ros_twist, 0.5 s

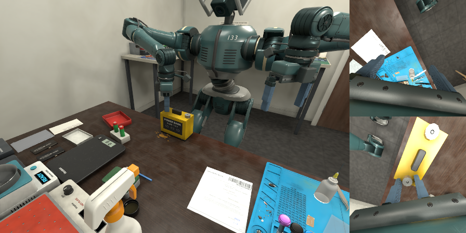R 420 -87 118, 0 0 -100, 80 59 0, 31. L 401 323 231, 0 0 -100, -76 65 -1, 110. Base. Camera 950 316 436, -72 -49 -48, -57 82 0

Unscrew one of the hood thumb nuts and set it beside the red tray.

right_twist: {linear: {x: 0.000, y: 0.000, z: 0.000}, angular: {x: 0.00, y: 0.00, z: -2.12}}
right_gripper: {position: 0.031}
left_twist: {linear: {x: 0.000, y: 0.000, z: 0.000}, angular: {x: 0.00, y: 0.00, z: 0.00}}
left_gripper: {position: 0.110}
cmd_vel: {linear: {x: 0.000, y: 0.000}, angular: {z: 0.000}}
